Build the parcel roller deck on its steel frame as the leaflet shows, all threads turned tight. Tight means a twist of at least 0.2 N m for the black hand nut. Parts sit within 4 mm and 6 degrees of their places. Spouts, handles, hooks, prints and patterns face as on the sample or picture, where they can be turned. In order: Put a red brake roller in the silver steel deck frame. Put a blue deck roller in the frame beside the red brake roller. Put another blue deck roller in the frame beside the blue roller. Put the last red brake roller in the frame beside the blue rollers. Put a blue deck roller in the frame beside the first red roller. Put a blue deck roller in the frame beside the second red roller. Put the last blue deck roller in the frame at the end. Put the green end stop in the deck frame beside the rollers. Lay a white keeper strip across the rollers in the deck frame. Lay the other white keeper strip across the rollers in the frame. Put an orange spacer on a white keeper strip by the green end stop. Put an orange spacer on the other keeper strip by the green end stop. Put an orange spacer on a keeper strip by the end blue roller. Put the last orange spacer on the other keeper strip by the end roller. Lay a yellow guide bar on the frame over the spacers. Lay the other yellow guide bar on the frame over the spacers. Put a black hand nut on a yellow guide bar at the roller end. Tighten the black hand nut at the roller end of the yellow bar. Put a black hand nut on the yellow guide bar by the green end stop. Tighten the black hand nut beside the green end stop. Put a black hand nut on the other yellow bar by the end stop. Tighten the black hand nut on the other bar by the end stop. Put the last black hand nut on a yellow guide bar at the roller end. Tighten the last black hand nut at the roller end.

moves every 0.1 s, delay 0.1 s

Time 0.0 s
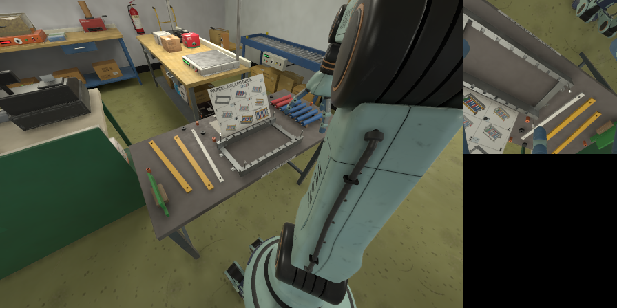C549 R571579367501600501422501437142t500418647i571541647m429541647e537510287 E461549

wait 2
B501497500
B502494499
B503492499
B504490499
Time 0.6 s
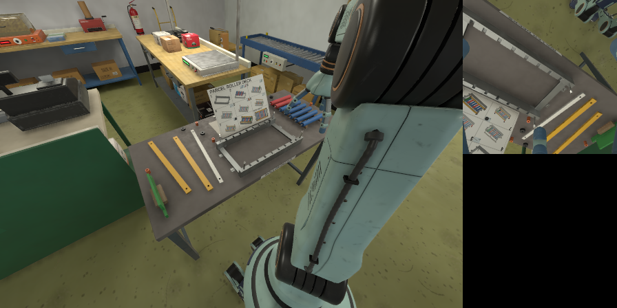C549 R571579367501600501422501437142t500418647i571541647m429541647e537510287 E461549

B505487499
B505484498
B506482498
B507480498
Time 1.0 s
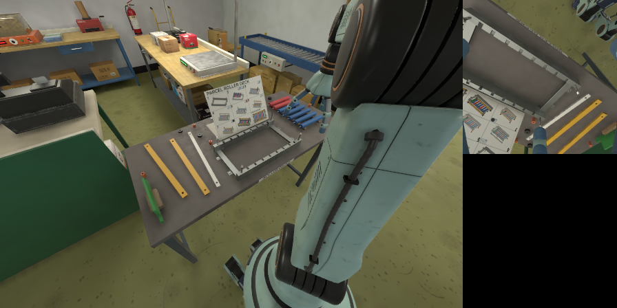C549 R570579367501600501422501437142t500418647i571541647m429541647e537510286 E461549

B508477498
B509475498
B510473497
B510472497
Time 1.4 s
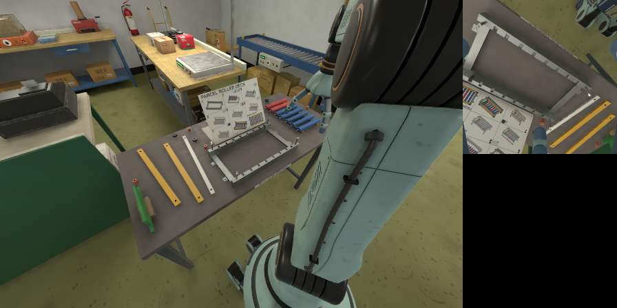C549 R571579367501600501422501437142t500418647i571541647m429541647e537510287 E461549

B511470497
B512468497
B512467496
B512465496
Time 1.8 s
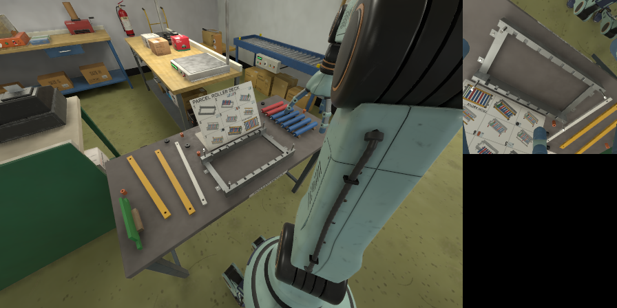C549 R571579367501600501422501437142t500418647i571541647m429541647e536510285 E461549

B512464496
B513463496
B514462496
B514462496
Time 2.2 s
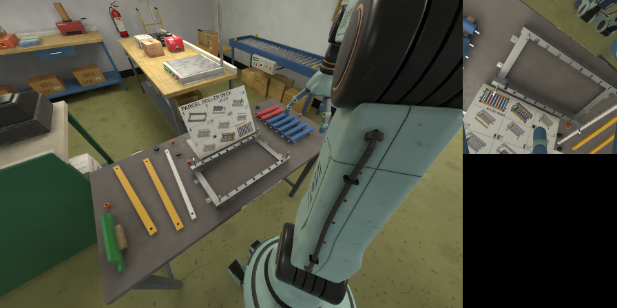C549 R571579367501600501422501437142t500418647i571541647m429541647e536510285 E461549

B514462496
B514460496
B514460496
B514461496
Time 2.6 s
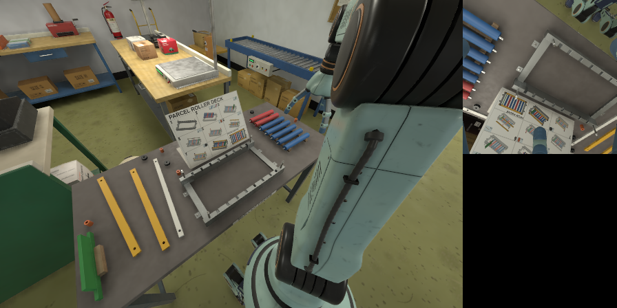C549 R570580367501600501422501437142t500418647i571541647m429541647e537510287 E461549

B514461496
B514461496
B514461496
B513463496
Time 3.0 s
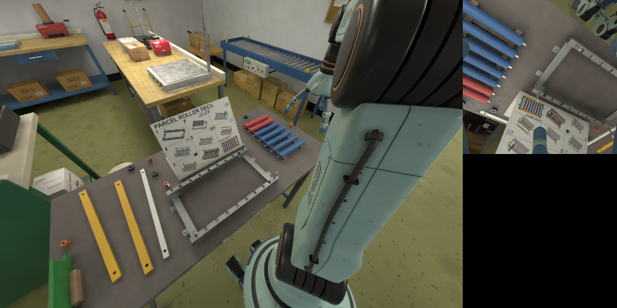C549 R570580367501600501422501437142t500418647i571541647m429541647e536510285 E461549

B513464496
B512465497
B512465497
B512467497
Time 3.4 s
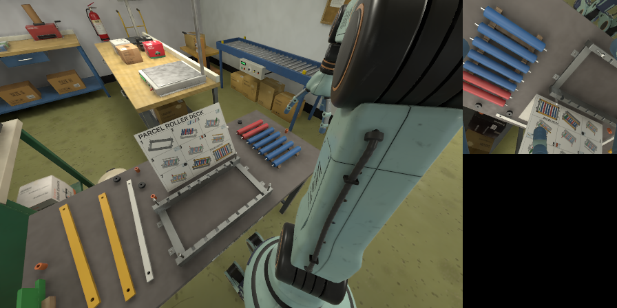C549 R571579367501600501422501437142t500418647i571541647m429541647e536510286 E461549

B511468496
B510470497
B510473497
B510475497
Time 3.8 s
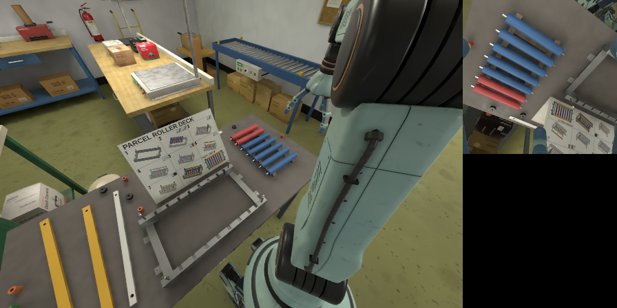C549 R570580367500600501422501437142t500418647i571541647m429541647e536510286 E461549

B509476497
B508478498
B507480498
B506483498
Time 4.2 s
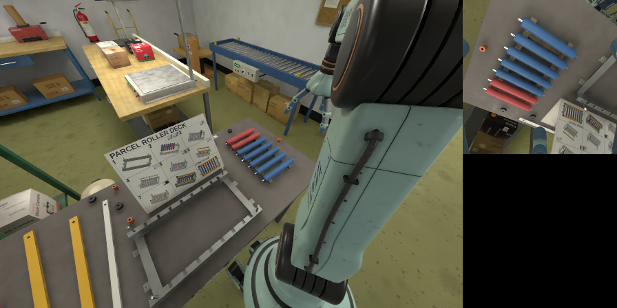C549 R570580367500600501422501437142t500418647i571541647m429541647e537510287 E461549

B505486499
B504488499
B503490499
B502493499
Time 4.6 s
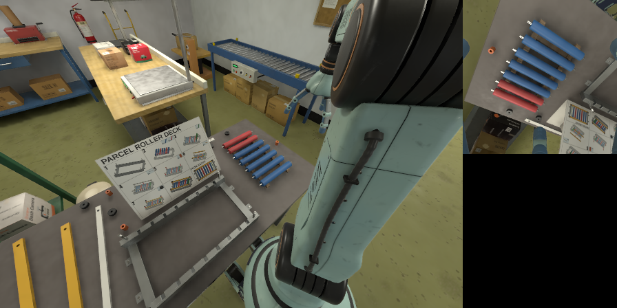C549 R571579367501600501422501437142t500418647i571541647m429541647e537510287 E461549

B502495500
hold
hold
hold
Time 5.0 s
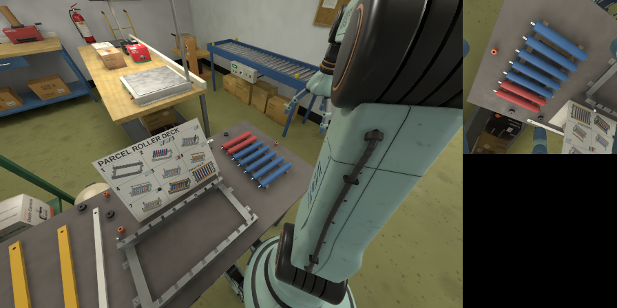C549 R571579367501600501422501437142t500418647i571541647m429541647e537510287 E461549

hold
hold
hold
R493505495500505500500t500511500i491495500m509495500
R484510489500511500500t500512500i490494500m510494500
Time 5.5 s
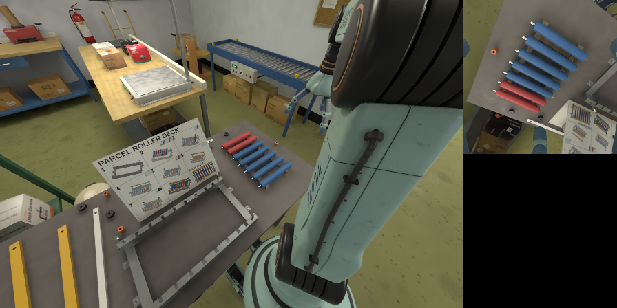C549 R569580366500600501420501439142t500420647i569540647m431540647e537509286 E461549

R473515482500517500500t500511500i490495500m510495500
R465521477500522500500t500507499i491495499m509495499
R461524473499526500500t500506500i491495500m509495500
R460525472499527500500t500505500i491494500m509494500
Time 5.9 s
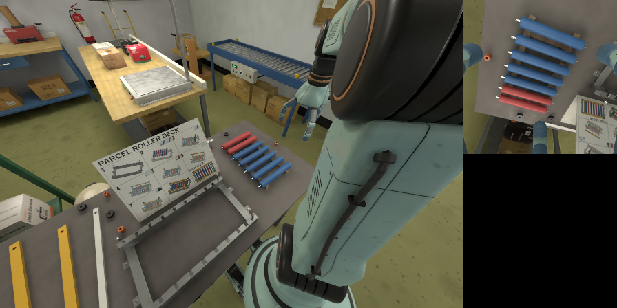C549 R557588359501600501407501463117t500433647i557533647m443533647e532507276 E461549

R461525473500527501500t500506500i490494500m510494500
R461525473500527501500t500507500i490494500m510494500
R460525472499527501500t500508500i490494500m510495500
R460524472499527500500t500508500i490494500m510494500
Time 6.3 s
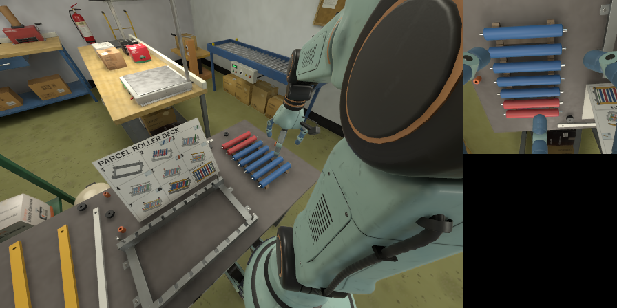C549 R540599347501600500400501503094t500440647i546526647m454526647e531507265 E461549

R460525473500527500500t500508500i490494500m510494500
R460525473500527501500t500508500i489494500m510494500
R461525473500528501500t500508500i491495500m509495500
R461525473500528501500t500511500i495497500m505497500
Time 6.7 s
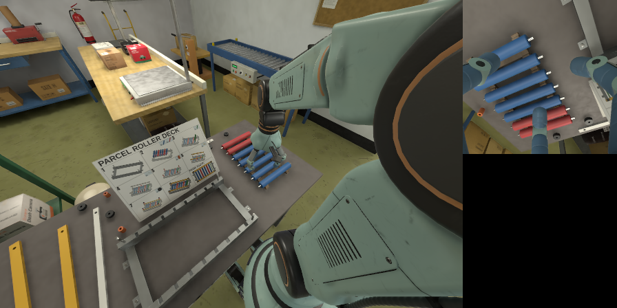C549 R520612333501600501412501548067t500451647i533519647m467519647e535506259 E461549

R460525473500527501500t500512500i497498500m504498500
R460524473500527501500t500512500
R461524474500526501500t500507498i488493496m512493496
R463523476500525501500t500504500i499500500m501500500
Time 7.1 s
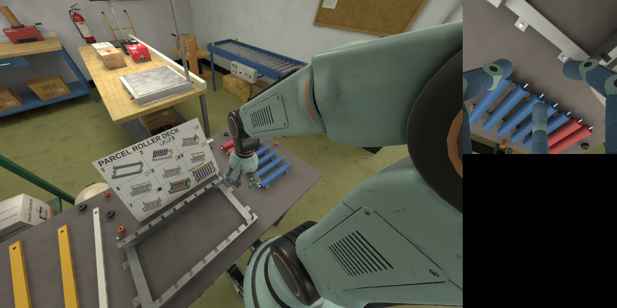C549 R504622323501600501435500576054t500464647i530517647m470517647e537506263 E461549

R472518481500519501500i501501500
R481512487499513501500
R490506494499507502500
hold
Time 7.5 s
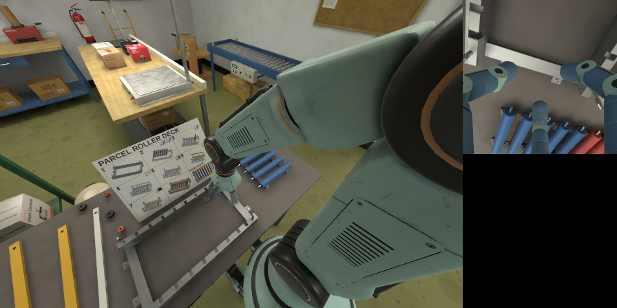C549 R494629315500600501456500590051t500466647i529517646m472517647e536506268 E461549

Rm499500500
hold
E502501
E518505
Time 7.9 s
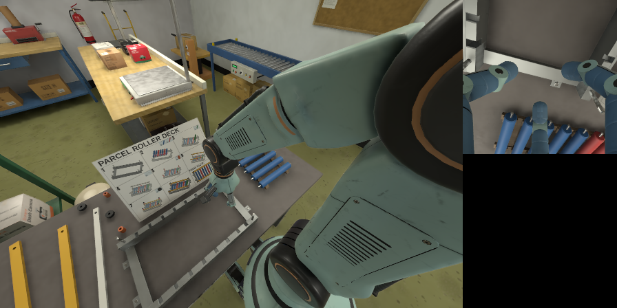C549 R493629315499600501457499590052t500466647i529517646m471517647e535506268 E461549

E547514
E581523
E606531
E616534
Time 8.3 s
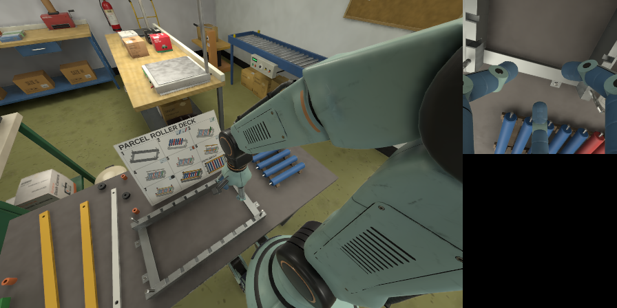C552 R512628315499600501478499598052t500466647i529517646m471517647e543505260 E474552

E607531
E581523
hold
hold
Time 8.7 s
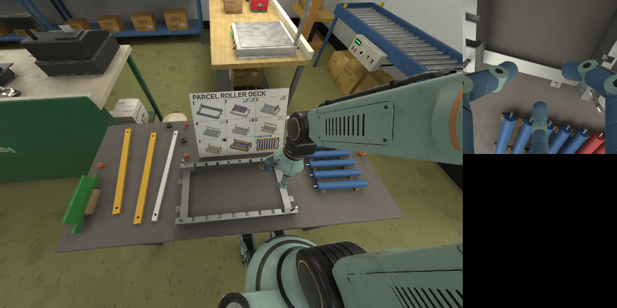C559 R547625304500600501521499598052t500466647i529517646m471517647e551503241 E499559

hold
hold
hold
hold
hold
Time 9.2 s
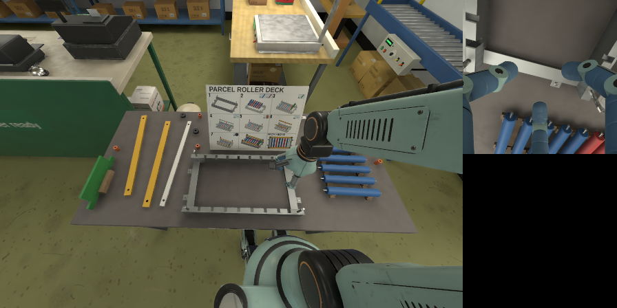C560 R550625302500600501525499597052t500466647i529517646m471517647e552503239 E501560

R507501507499499500500
R516502515
R526503524498498500500
R534503532497497500500
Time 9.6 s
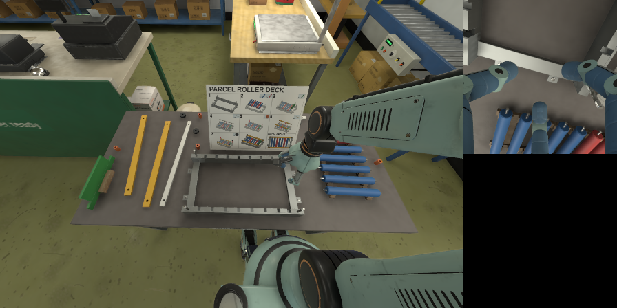C560 R556626308499600499523501597052t500466647i529517646m471517647e552504246 E501560

R538504536497497500500
R540504537497497500500
R540504537497497500500
R540504537497497500500
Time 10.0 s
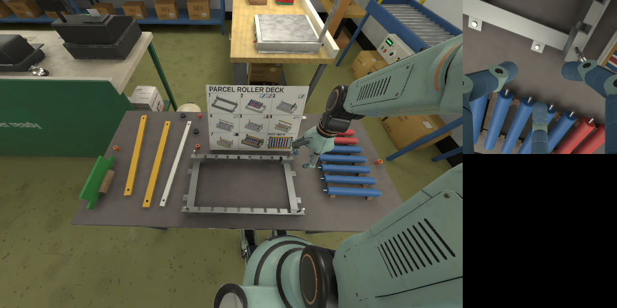C560 R576627325498600493518507598052t500466647i529517646m471517647e557509264 E501560

R541505538497497500500
R541505538497497500500
R540504537497497500500
R539504537497497500500
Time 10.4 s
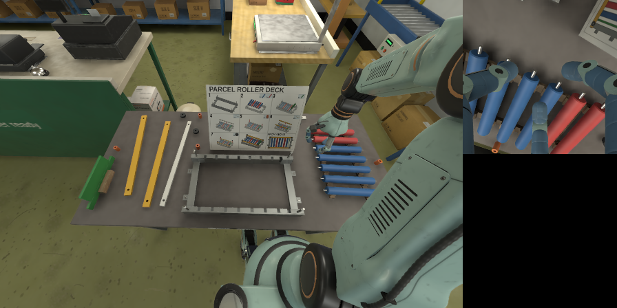C560 R592629340498599488514513598052t500466647i529517646m471517647e566518281 E501560

R539505537497497499500
R540505537497497499500
R541504537497497500500
R540504537497497500500
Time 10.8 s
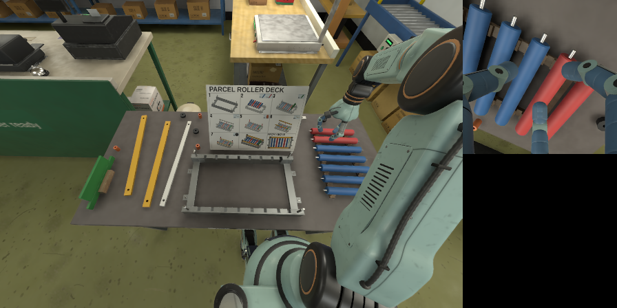C560 R612630358498598481509519598052t500466647i529517646m471517647e577533296 E501560

R539505537497497499500
R535504535498497499500
R528503527499497500500
R519502518499498500500
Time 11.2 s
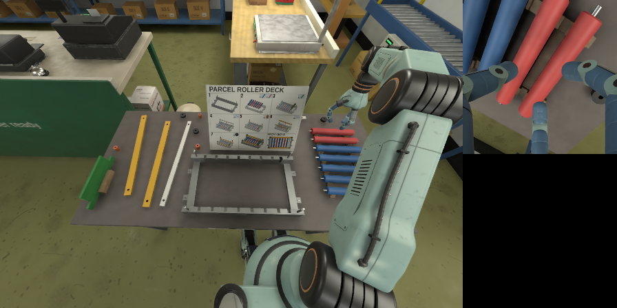C560 R625632369499597478506523597052t500466647i529517646m471517647e587555308 E501560

R509501509
hold
hold
hold
